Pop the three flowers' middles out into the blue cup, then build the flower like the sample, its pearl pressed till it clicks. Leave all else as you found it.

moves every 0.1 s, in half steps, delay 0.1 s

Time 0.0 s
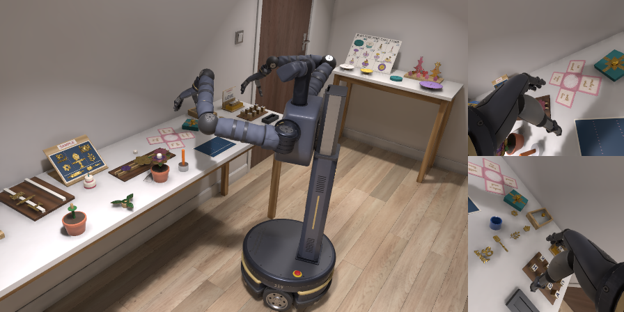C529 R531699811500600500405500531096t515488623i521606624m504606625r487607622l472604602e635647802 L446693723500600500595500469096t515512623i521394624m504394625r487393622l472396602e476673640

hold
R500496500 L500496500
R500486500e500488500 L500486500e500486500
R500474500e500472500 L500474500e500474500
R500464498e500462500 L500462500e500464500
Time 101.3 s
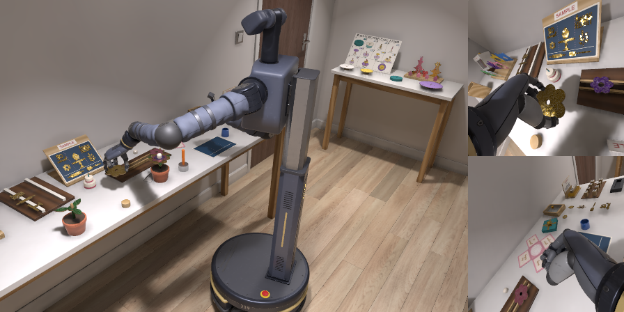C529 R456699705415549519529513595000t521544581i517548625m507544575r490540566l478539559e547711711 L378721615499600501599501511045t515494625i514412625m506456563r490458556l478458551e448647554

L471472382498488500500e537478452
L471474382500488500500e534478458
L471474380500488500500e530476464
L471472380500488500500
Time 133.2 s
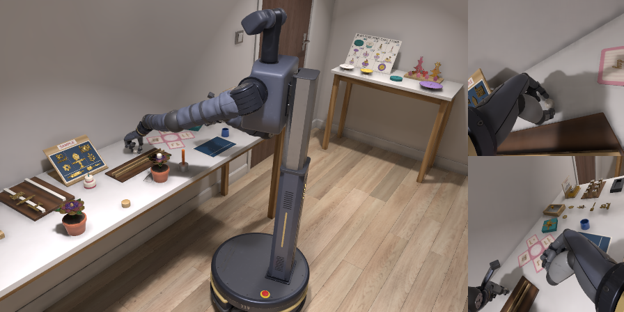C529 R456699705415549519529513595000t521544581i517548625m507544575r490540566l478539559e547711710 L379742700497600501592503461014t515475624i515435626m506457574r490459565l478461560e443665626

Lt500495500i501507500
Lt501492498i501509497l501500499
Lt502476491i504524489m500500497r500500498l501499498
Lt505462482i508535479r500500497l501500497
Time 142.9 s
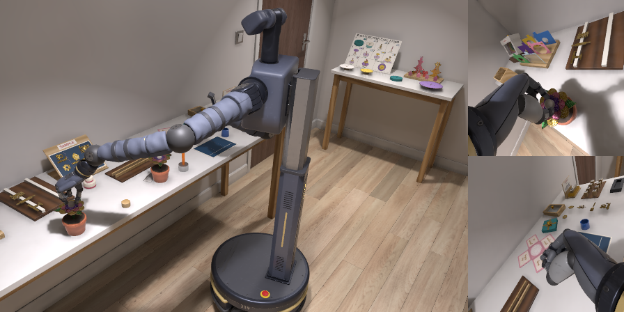C529 R456699705415549519529513595000t521544581i517548625m507544575r490540566l478539559e547711711 L357713546496600499598504521010t514472624i516438626m507455563r490458556l478458551e459642541

Lt500501500m500500501r500500501l500500501
Lt500499501m500501505r500500503l500502504
Lt501498501i499499501m500502507r500501504l500501503
Lt501498500m500501506r500502507l501502505
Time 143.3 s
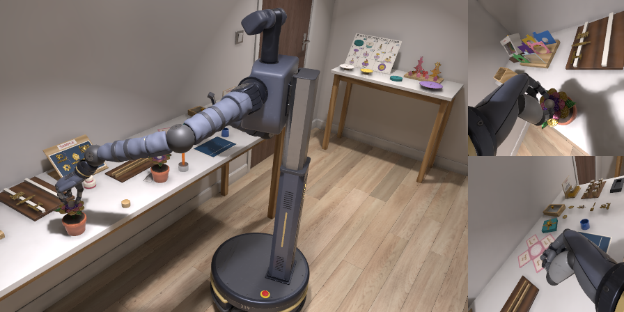C529 R456699705415549519529513595000t521544581i517548625m507544575r490540566l478539559e547711711 L357713546496600499598504521014t514474624i516436625m507455564r490458556l478458551e459642541

Lt501498500i499500500m500499504r500500504l500500503
Lm500499503r500500503l500500502
R500496500 L500496500t500504500i500495500r500500502l500500502
R500478500 L500486498t500515500i500486500m499500502r500501503
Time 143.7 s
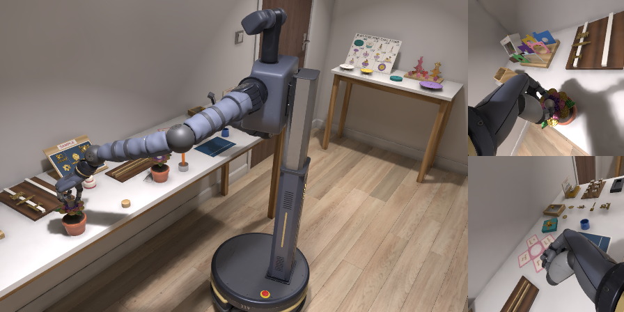C529 R456699705415549519529513595000t521544581i517548625m507544575r490540566l478539559e547711711 L357713546496600499598504521012t515473624i515435626m507456571r490459563l478460557e459642541

R500458500e490500470 L496474492t500515500i500486500r500500502
R500436500 L490456474t500510500m500500502r500501501l501500501
R502426500e452496479 L486444458t500503500m500500501
R500438500e442492505 L483442450
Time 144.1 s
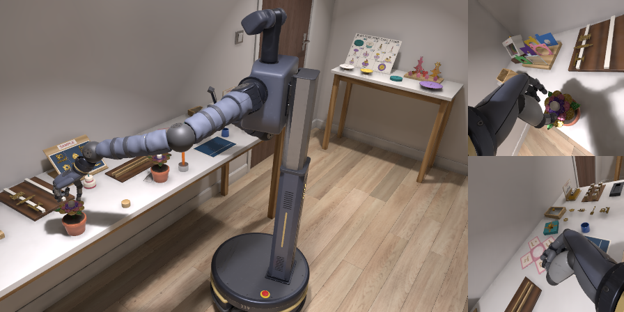C529 R456690705415549519529513595000t521544581i517548625m507544575r490540566l478539559e544711705 L356707543496600499598504521033t515487624i515421625m506456574r490459566l478460559e459640540

R498458502e450492517 L481450452l500501501
R498480502e472494512 L484464464
L492478476
R502500500 L498488488
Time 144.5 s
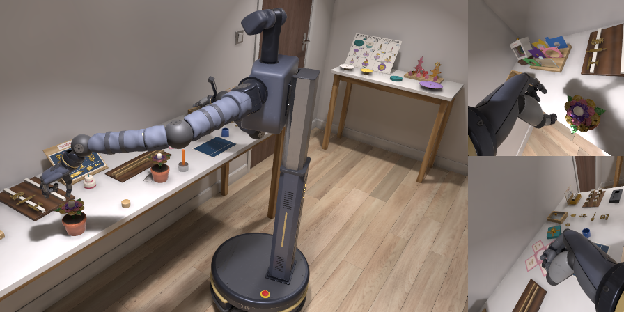C529 R456680705415549519529513595000t521544581i517548625m507544575r490540566l478539559e534710707 L352696533496600499598504521034t515487624i515420625m506456574r490460566l479461560e457638542

L500496496500500500500
hold
hold
hold
